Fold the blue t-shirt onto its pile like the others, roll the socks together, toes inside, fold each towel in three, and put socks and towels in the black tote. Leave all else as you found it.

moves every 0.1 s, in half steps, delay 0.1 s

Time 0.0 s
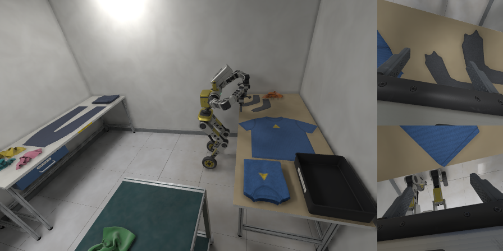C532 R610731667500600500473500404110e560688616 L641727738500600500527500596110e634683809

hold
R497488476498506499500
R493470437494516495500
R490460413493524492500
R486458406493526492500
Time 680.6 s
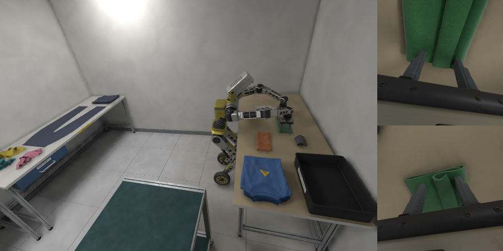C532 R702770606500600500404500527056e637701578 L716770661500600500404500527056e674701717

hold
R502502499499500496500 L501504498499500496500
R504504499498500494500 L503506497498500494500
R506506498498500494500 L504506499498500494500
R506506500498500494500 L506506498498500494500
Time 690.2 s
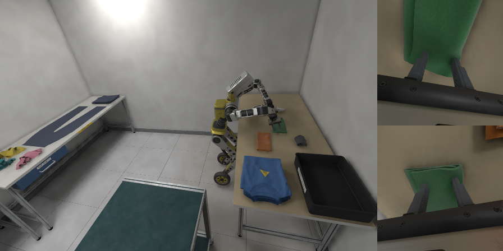C532 R687772613534594491410535526045e628688569 L700772661533594490410535526046e670692731

R498502499 L500498500
hold
R500502500
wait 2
R502506499501500510516 L501490502503500503500
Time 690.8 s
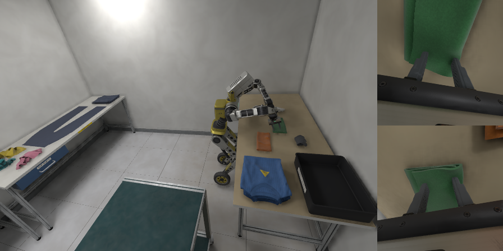C532 R687772613533594491410535526046e627687569 L700772661533594490410535526046e670691731

R504508499504500520500 L502478501504500507500
R505510496507500523500 L504474501503500510500
R503512497507500523500 L502474501501500510500
R503510497507500523500 L502472501503498510500
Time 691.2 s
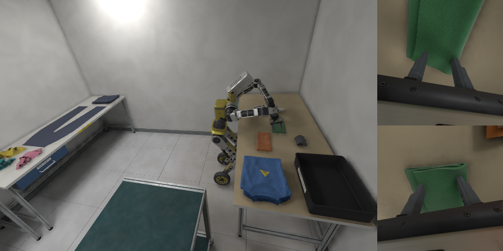C532 R688772613523597494406524526061e629690570 L700768661529595492408530527046e669690731

R506510498507500523500 L502472501503500510500
R506510498507500523500 L502474499502500508500
R506508498506500521500 L502476501502500508500
L502484499502500506500
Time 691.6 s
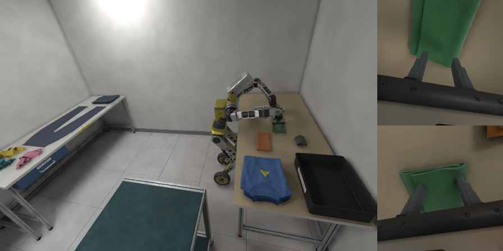C532 R689774613506600499404506527062e632695572 L701763662522597494406523527046e669689732

R502504499501500504500
hold
hold
R498504494 L496494514501494502500
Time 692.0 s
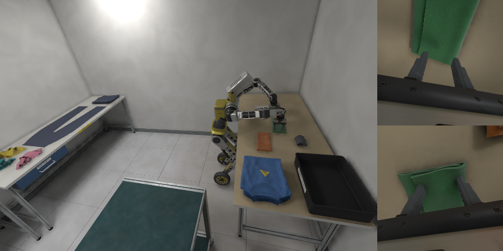C532 R689774613500600500404500527062e633697573 L701760662520598494406521527046e669688731

R497504490 L492486528499488504500e489486524
R496504487498500501500 L489480533497486505500
R496504487e498494499 L489480531499486504500
R496504487 L491480532500486506500
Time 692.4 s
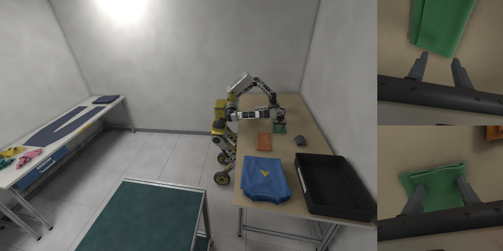C532 R689774611500600500404500527062e633697572 L699758666518598495404519520046e667686735

R496504487 L491482532500486506500
R496504487 L490482530499486504500
R495504485 L489482533499486504500
R492504475 L489486539499484504500
